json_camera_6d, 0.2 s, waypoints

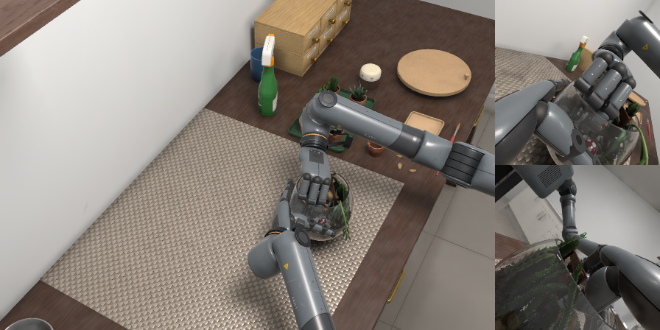R 145 100 1428, -23 95 23, 7 25 -97, 7, tips 17 30 123, 25 63 125, 6 44 75, -13 40 67. L 153 109 1455, 80 -3 60, 49 62 -61, 96, tips 23 31 113, 33 -138 103, 6 -134 118, -20 -127 113. Camera 1206, -2 -70 -72
{"right": {"position": [0.145, 0.100, 1.428], "rotation": [0.971, 0.207, 0.121, 0.067, 0.251, -0.966], "gripper": 0.007, "thumb": [0.017, 0.030, 0.123], "index": [0.025, 0.063, 0.125], "middle": [0.006, 0.044, 0.075], "ring": [-0.013, 0.040, 0.067]}, "left": {"position": [0.153, 0.109, 1.455], "rotation": [0.358, -0.782, -0.511, 0.486, 0.623, -0.613], "gripper": 0.096, "thumb": [0.023, 0.031, 0.113], "index": [0.033, -0.138, 0.103], "middle": [0.006, -0.134, 0.118], "ring": [-0.020, -0.127, 0.113]}}

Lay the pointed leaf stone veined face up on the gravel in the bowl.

{"right": {"position": [0.145, 0.099, 1.428], "rotation": [0.972, 0.201, 0.122, 0.068, 0.254, -0.965], "gripper": 0.009, "thumb": [0.017, 0.029, 0.123], "index": [0.025, 0.063, 0.125], "middle": [0.006, 0.044, 0.075], "ring": [-0.013, 0.041, 0.067]}, "left": {"position": [0.156, 0.109, 1.456], "rotation": [0.358, -0.782, -0.510, 0.484, 0.623, -0.615], "gripper": 0.096, "thumb": [0.024, 0.031, 0.113], "index": [0.033, -0.137, 0.103], "middle": [0.006, -0.134, 0.118], "ring": [-0.020, -0.126, 0.113]}}
